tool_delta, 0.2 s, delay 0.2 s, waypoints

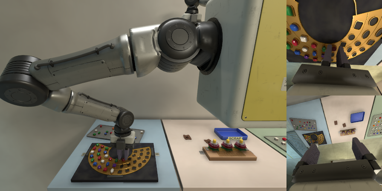R 254 -112 871, 0 100 0, 100 0 2, 94. L -83 409 555, 0 100 0, 99 0 -10, 17. Camera 456, 0 25 97, 100 -1 0

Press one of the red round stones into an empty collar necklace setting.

R500500499 L500500501500500499483
